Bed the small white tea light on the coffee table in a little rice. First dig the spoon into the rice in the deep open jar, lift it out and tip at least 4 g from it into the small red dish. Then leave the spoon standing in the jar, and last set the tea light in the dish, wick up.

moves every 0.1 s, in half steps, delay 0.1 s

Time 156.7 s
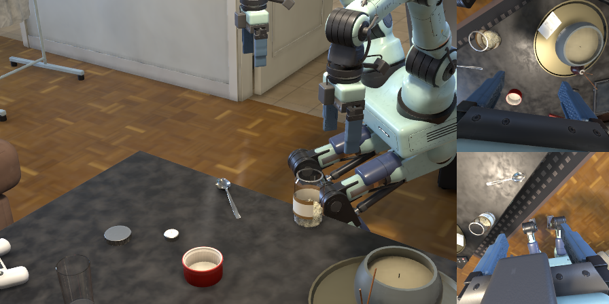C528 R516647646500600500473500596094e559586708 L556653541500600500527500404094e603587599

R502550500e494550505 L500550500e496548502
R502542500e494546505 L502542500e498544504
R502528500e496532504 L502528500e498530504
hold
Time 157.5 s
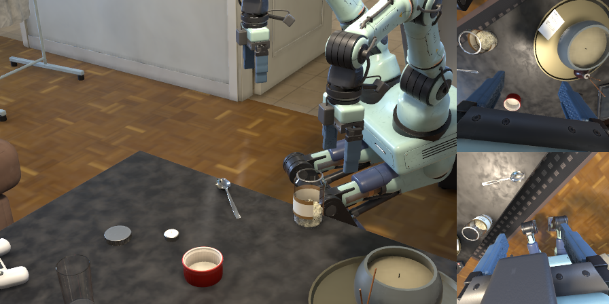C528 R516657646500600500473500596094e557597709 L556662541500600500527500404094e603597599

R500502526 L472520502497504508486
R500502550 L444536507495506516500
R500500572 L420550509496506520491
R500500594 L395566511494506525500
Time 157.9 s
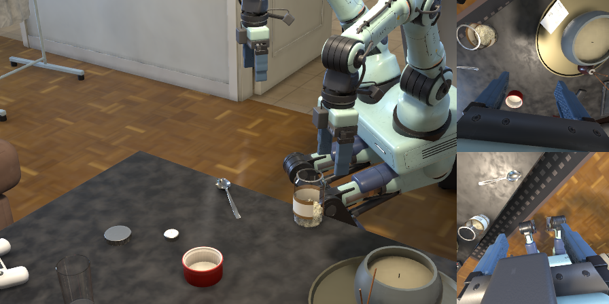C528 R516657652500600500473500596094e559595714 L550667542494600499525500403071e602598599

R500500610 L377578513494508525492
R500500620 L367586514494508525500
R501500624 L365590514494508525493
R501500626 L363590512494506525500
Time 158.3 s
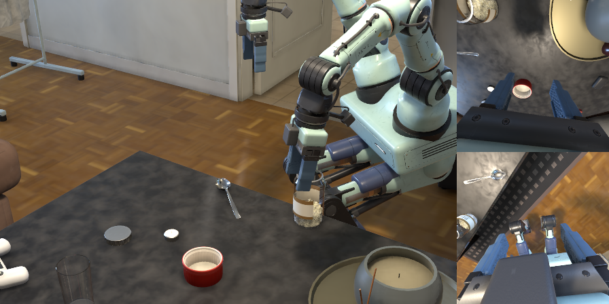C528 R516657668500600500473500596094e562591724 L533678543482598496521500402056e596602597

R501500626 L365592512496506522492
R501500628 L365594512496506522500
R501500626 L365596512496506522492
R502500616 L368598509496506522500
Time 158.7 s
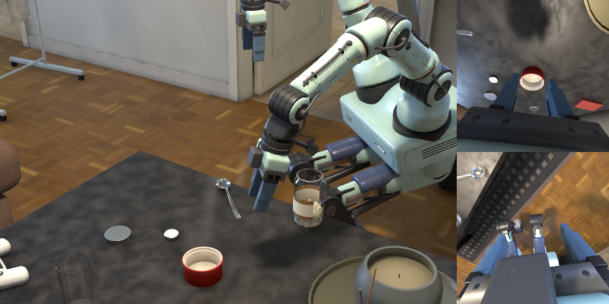C528 R516657688500600500472500596094e568589738 L512692545471595495518500402040e586612593

R501500604 L372600509496506522495
R501502582 L384596506496506522500
R501500560 L398588505496504518500
R501500536 L422572503497504514500
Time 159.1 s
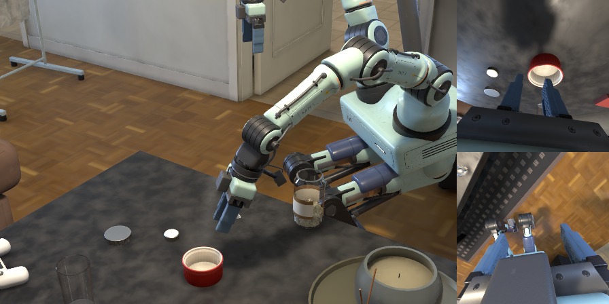C528 R516657704500600500473500596094e576588748 L490709547459591494514500401035e573631591

L446554501
R501500506 L470532499
L486516499
hold
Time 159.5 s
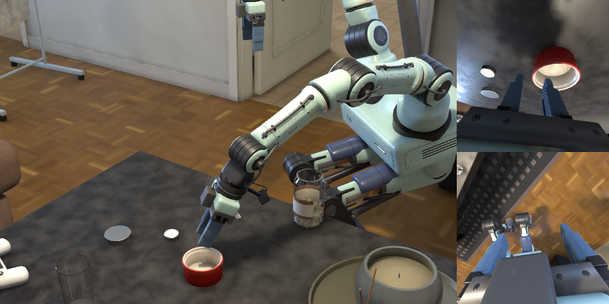C528 R516657707500600500473500596094e577588749 L484716547456589494513500401035e569640590

hold
hold
L496512498
L492524499
L490540499
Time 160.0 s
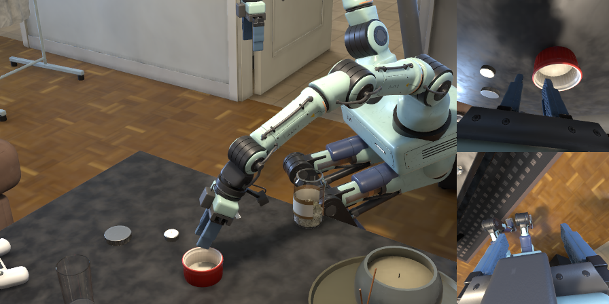C528 R516657707500600500473500596094e577588749 L483716547455589494513500401035e568641590

L488550499
L490548499
L492538499
L496524498
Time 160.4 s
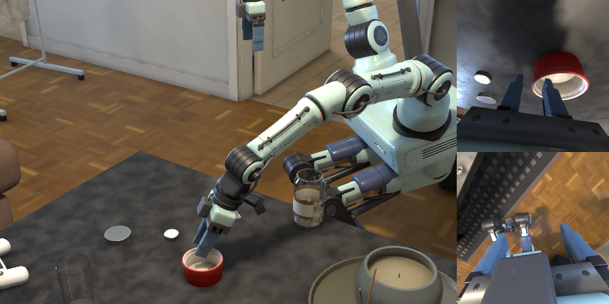C528 R516657706500600500473500596094e577588749 L481723547455589494513500401035e566648591

hold
hold
L498500500500500500495
L500500500
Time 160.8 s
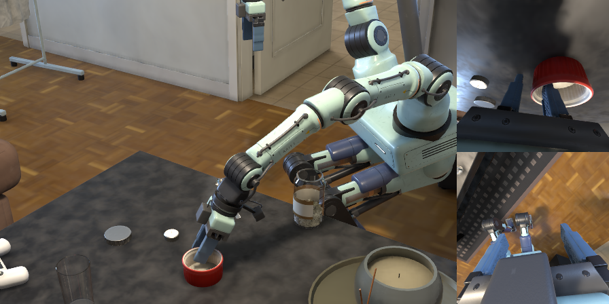C528 R516657706500600500473500596094e577588749 L481726546455589494513500401035e566651591

L500500500500500500495
hold
L500500500500500500495
hold
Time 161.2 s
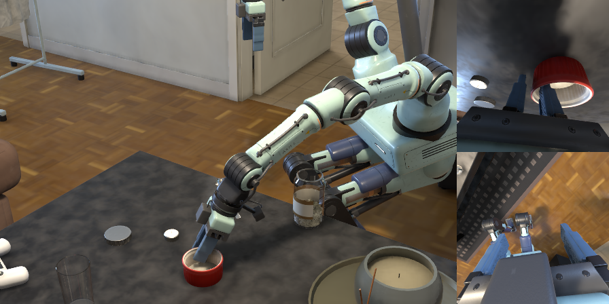C528 R516657706500600500473500596094e577588749 L481726546455589494513500401021e566651591

L500500500500500500495
hold
L500500500500500500495
hold
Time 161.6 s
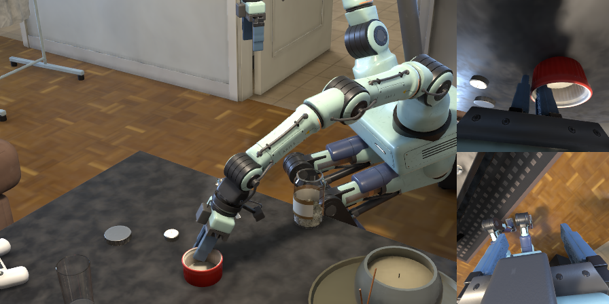C528 R516657706500600500473500596094e577588749 L481726546455589494513500401016e566651591

L500500500500500500497
hold
hold
hold
L509492507500506500500
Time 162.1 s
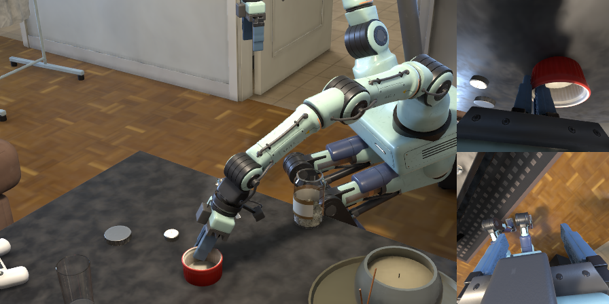C528 R516657707500600500473500596094e577588749 L481726546455589494513500401011e566651591

L521484516500512500500
L547474534500522500500
L571468552500530500500
L594472568500534500500
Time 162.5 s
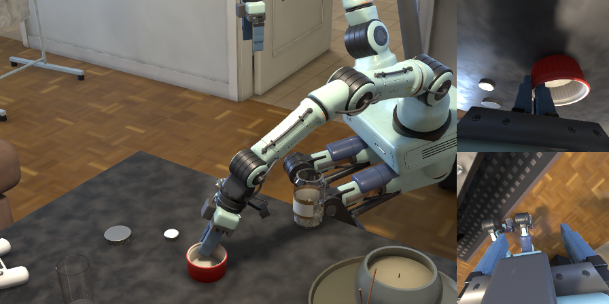C528 R516657706500600500473500596094e577588749 L486723550455589498504500400010e571640588

L609480579500536500500
L616496584500538500500
L614508584500540500500
L599520574500538500500
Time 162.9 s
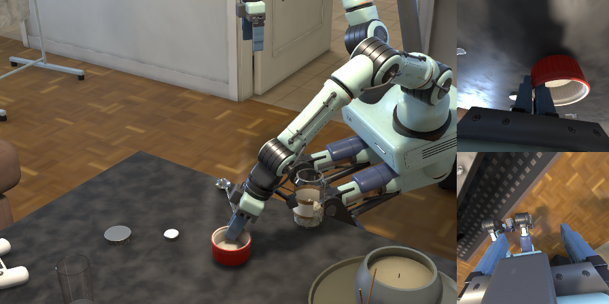C528 R516657707500600500473500596094e577588749 L503722563455589507484500401010e583624585

L579526559500534500500
L551524538500524500500
L530520521
hold
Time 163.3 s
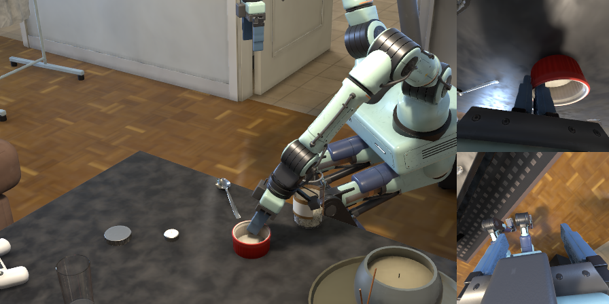C528 R516657706500600500473500596094e577588749 L513725570456589513470499405010e589621583

L506508505502502498500
hold
hold
hold
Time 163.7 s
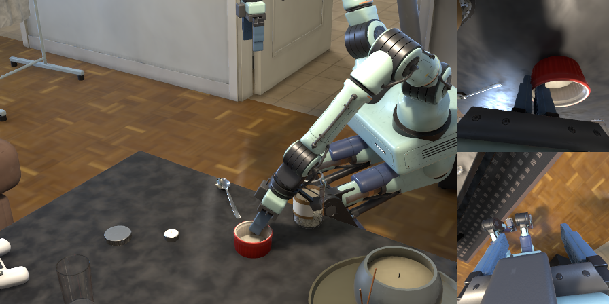C528 R516657707500600500473500596094e577588749 L514725570457589514468499405010e590621583

L500500500500500500500
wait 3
L500500500500500500524
hold
hold
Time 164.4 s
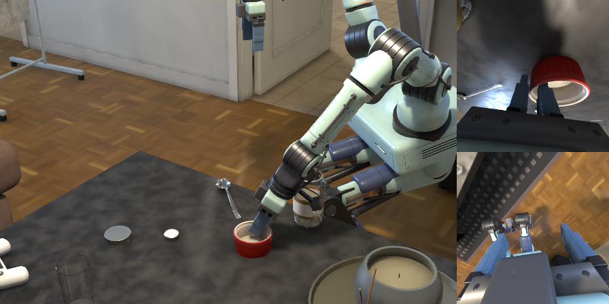C528 R516657707500600500473500596094e577588749 L514726571457589514468499405033e590621583

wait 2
L500498500502500500500
L502496500
L502486500
L504470500
L504456502500506496500
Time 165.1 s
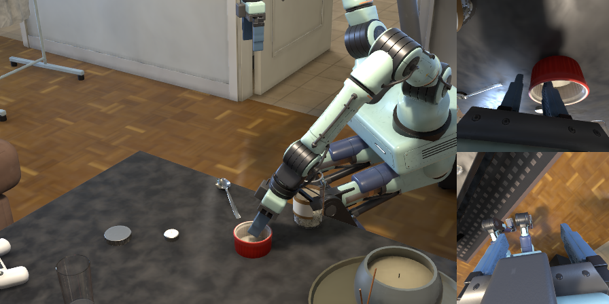C528 R516657706500600500473500596094e577588749 L514725570457589514468500405034e590621583

L502446504497512494500
L497450514495526488500
L490456523492540483500
L482470542488552477500
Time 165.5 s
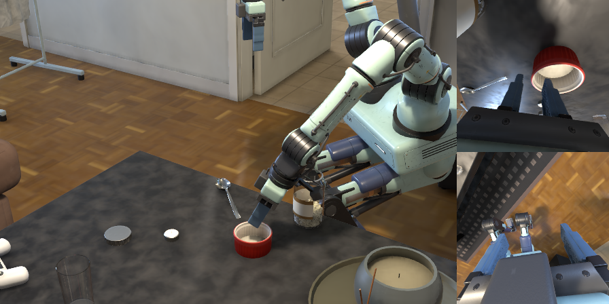C528 R516657707500600500473500596094e577588749 L514717572461591516461500408034e590616586

L475482554484560475500
L470496569480562474500
L464506575478564476500
L463516580476564478500
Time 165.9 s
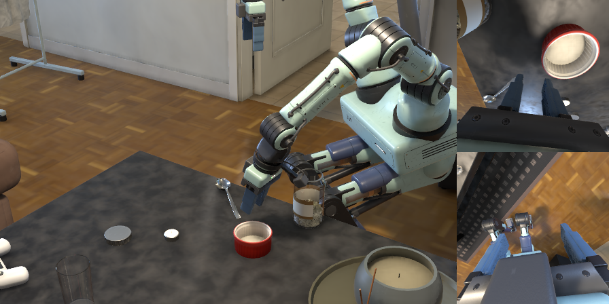C528 R516657706500600500473500596094e577588749 L510714580479596518434500425034e581618591

L465526577474564480500
L468538571474562482500
L471546561475560486500
L478546544479550490500
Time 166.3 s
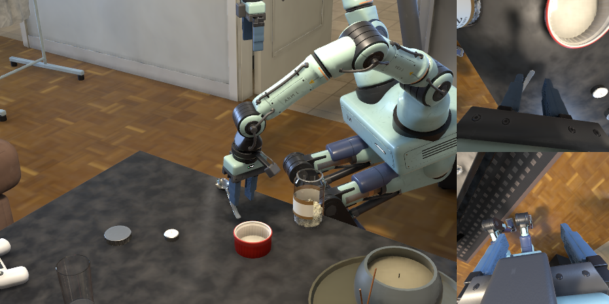C528 R516657706500600500473500596094e577588749 L506717591493599511414500449034e573622596

L485540531483538493500
L491528517488522497500
L495516510494512499500
L498508504
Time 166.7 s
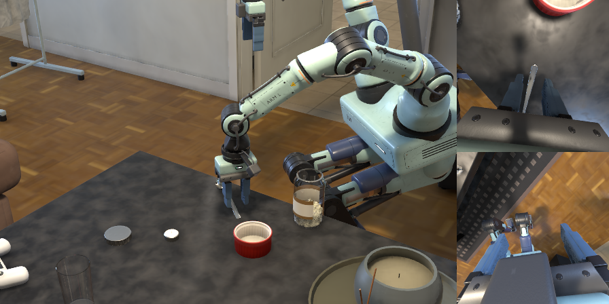C528 R516657707500600500473500596094e577588749 L503724597500600501405500470034e567626601

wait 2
L500500500
hold
L500504500
L502508500
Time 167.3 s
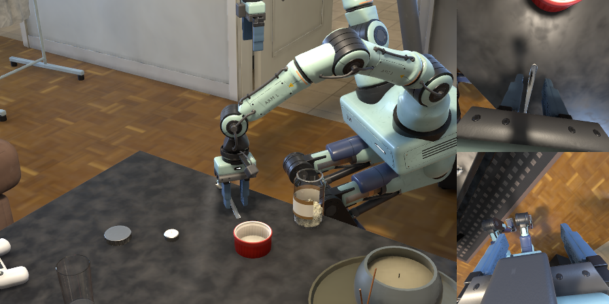C528 R516657707500600500473500596094e577588749 L502725597500600500404500472034e566627602

L504512498
L504514498
L504516498
L504516500
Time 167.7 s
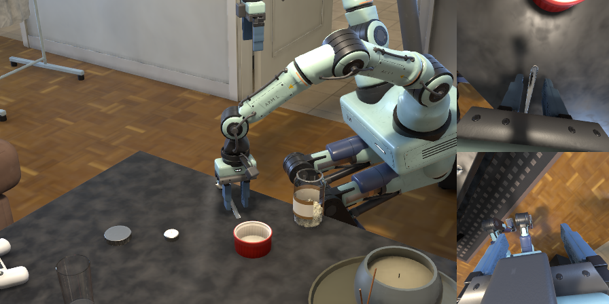C528 R516657706500600500473500596094e577588749 L503727597500600500404500472034e566628601

L504516498
L502516498
L502516500
L500516500
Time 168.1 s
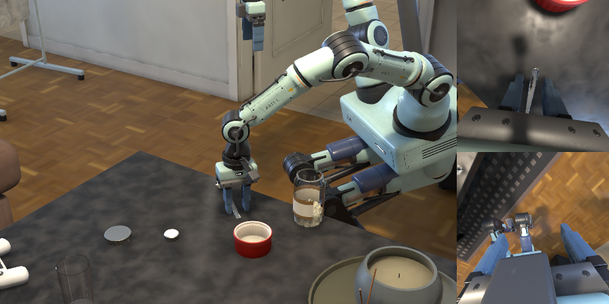C528 R516657707500600500473500596094e577588749 L503729597500600500404500472034e565628601

L500516500
L500516500
L500516500
L500516500
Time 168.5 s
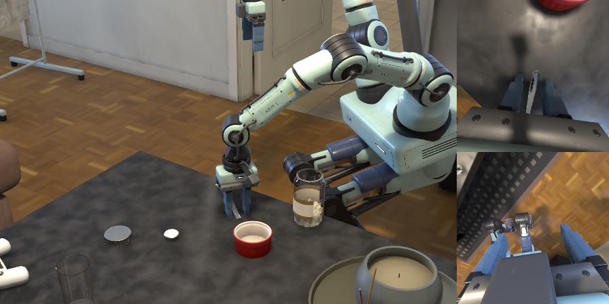C528 R516657706500600500473500596094e577588749 L503731597500600500404500472034e565630601

L500500500
hold
hold
hold
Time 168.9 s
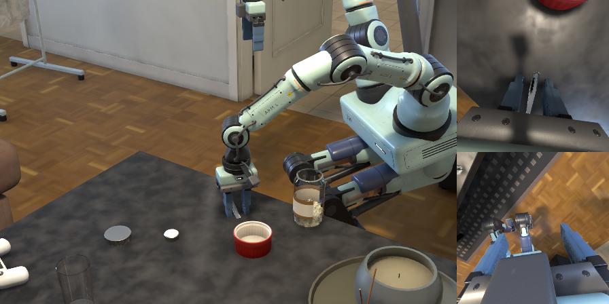C528 R516657707500600500473500596094e577588749 L503732597500600500404500472034e565630601

hold
hold
L500500500500500500466
hold
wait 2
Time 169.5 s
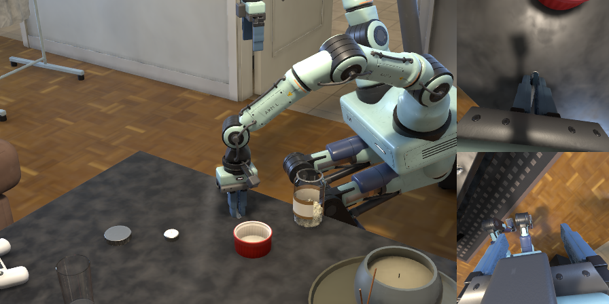C528 R516657707500600500473500596094e577588749 L503732597500600500404500472011e565630601

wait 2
L502486496498502500500
L507466493
L517434486492500499500
L528404479484498495500
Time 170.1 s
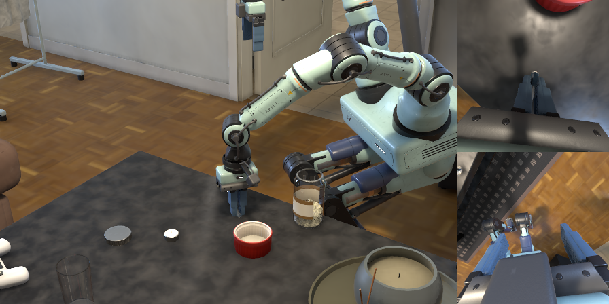C528 R516657706500600500473500596094e577588749 L504730596500600499404500473011e565629601

L540378472473496492500
L551360467465494489500
L563352462459492486500
L571348460454492484500
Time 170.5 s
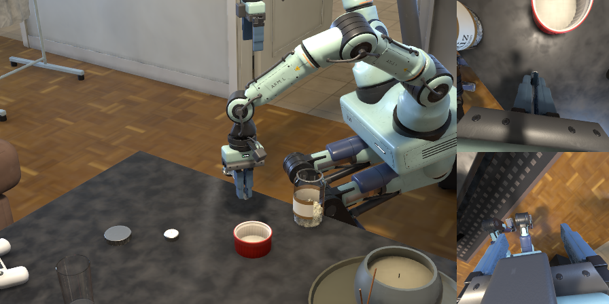C528 R516657706500600500473500596094e577588749 L509713593503599488404499471011e571616604

L579348457452490482500
L584350455450490482500
L588352454448490480500
L592354454446490481500
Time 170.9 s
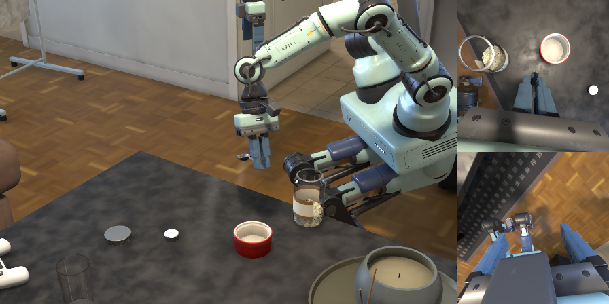C528 R516657706500600500473500596094e577588749 L522687585514591461406500467011e583601610

L597356455444490477500
L597362459442490477500
L593374466439488473500
L586388474437488473500
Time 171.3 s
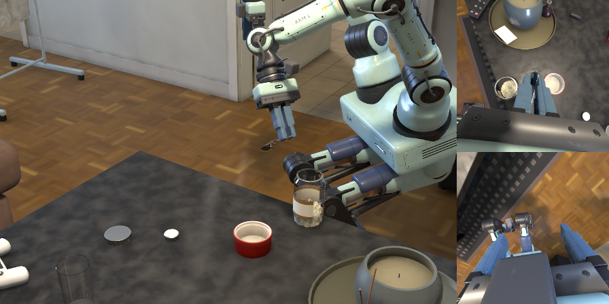C528 R516657706500600500473500596094e577588749 L535667579524576440407500463011e591595612

L573408488437488471500
L560428501437488471500
L541454512441490471500
L526478522447490472500
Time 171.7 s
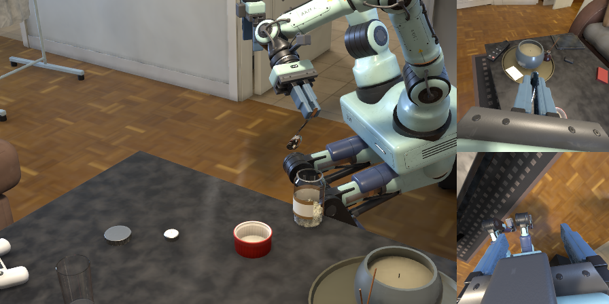C528 R516657706500600500473500596094e577588749 L548652576538548421410500457011e593593614

L514496523458492478500
L506504520469494485500
L501506514
hold
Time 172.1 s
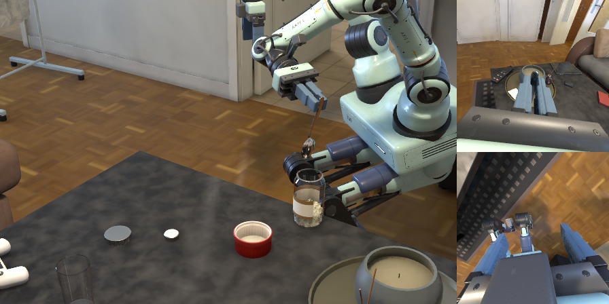C528 R516657706500600500473500596094e577588749 L551649580546522414412501453011e586597616

hold
L500500500
hold
hold
L500510502498500498500
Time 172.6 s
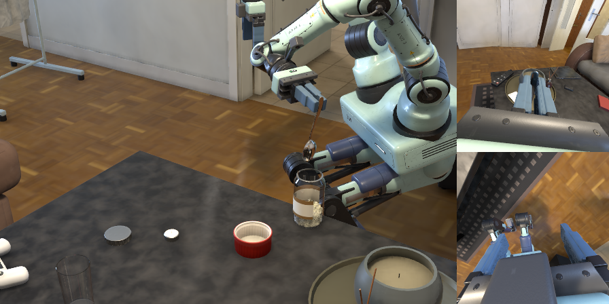C528 R516657707500600500473500596094e577588749 L551650580547518414412500452011e584598617

L498524504e481508514
L497548506494500497500e464516527
L495568508492500495500e447524541
L495584510490500495500e434536550
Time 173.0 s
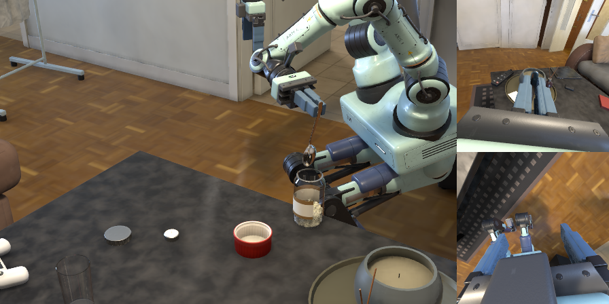C528 R516657706500600500473500596094e577588749 L551654581547515413412500452011e581599618

L495592510489500493500e429544558
L497594508489500493500e427552563
L498592504490500495500e431556564
L500584500492500497500e440554551
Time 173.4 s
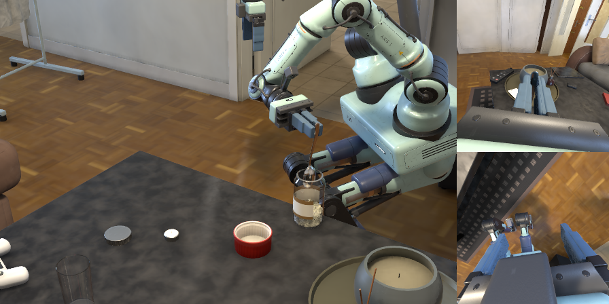C528 R516657706500600500473500596094e577588749 L550669582548508413412501452011e571605626

L502576498494500499500
L502566496500500500500
L504560496504500502500
L503552494513500507500
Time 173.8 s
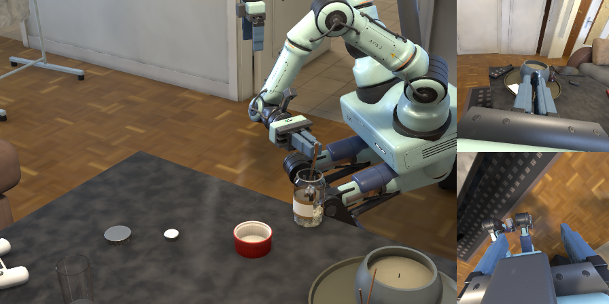C528 R516657706500600500473500596094e577588749 L550680582548505412412500452011e562613633

L503544494519502510500
L503534494527502516500
L503524494534500517500
L505510492534500519500
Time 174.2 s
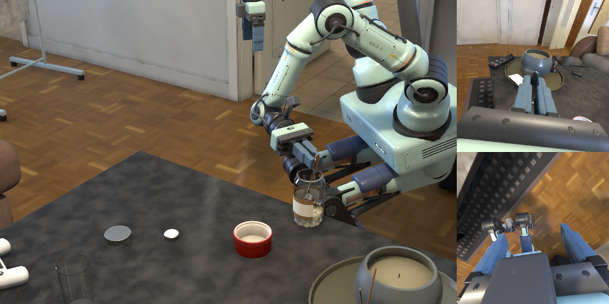C528 R516657707500600500473500596094e577588749 L551687581547517413412500452011e562614631

L505498490532500517500
L509486485527500516500
L510478481527500514500
L514474475527500514500
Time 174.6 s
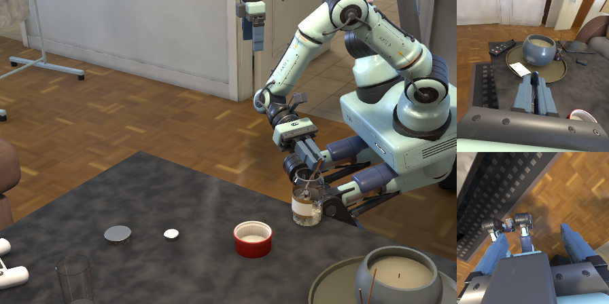C528 R516657707500600500473500596094e577588749 L552687579545535418412500452011e569607626

L517472468529500516500
L521474462534500519500
L524478456538500521500
L526484452540500523500
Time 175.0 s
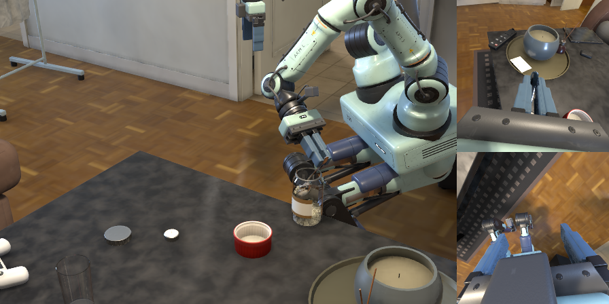C528 R516657707500600500473500596094e577588749 L555682573540554426412500452011e584597617

L526490452540500523500
L526490454536500521500
L522486458532500517500
L521478462523500514500
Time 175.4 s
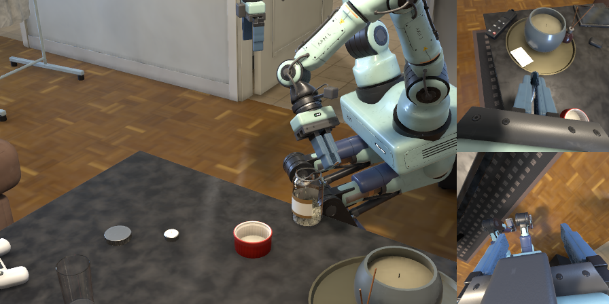C528 R516657706500600500473500596094e577588749 L559681566533573440412500452011e598592611

L517474466519500510500
L517482468523500512500
L517496468527500516500
L517512468536500519500
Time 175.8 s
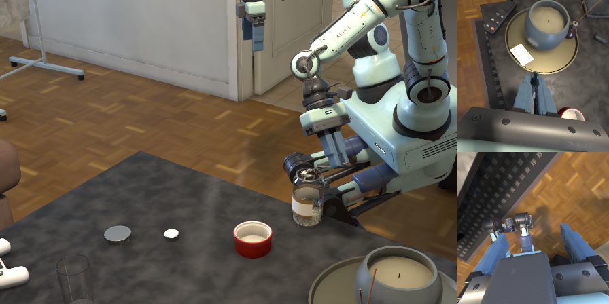C528 R516657707500600500473500596094e577588749 L561678562529580448412500452011e605591609

L516524471540500523500
L512530473542500524500
L510530475542500524500
L498528476540500525500
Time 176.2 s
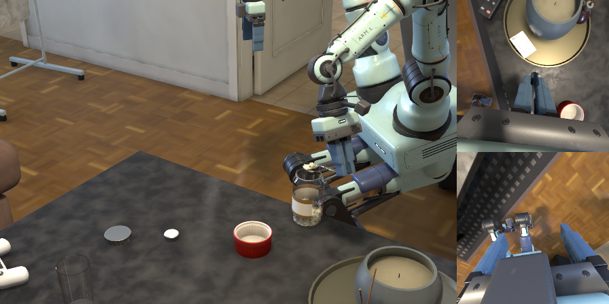C528 R516657706500600500473500596094e577588749 L564682557519593467412501452011e610590607

L485524471536500521500
L467522463530500518500
L452522454523500514500
L441522449519500512500
